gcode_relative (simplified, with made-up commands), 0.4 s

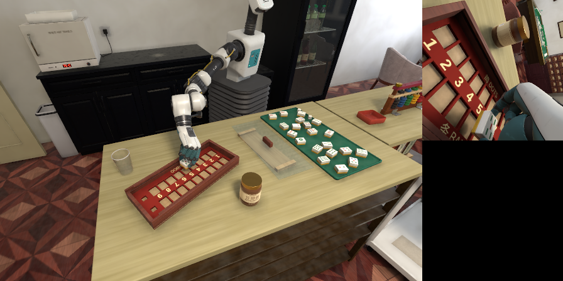R 462 -781 59, -1 -47 -88, 99 11 -7, 21, tips 15 23 124, 15 72 125, 6 45 62, -10 42 56, -22 41 51. Base. Camera 1004 -1081 611, -63 50 -60, 64 77 -3

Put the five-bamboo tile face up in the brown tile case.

G91 G1 X-1.1 Y-2.0 Z-11.6 A-0.2 B0.0 C-0.6 S5.2
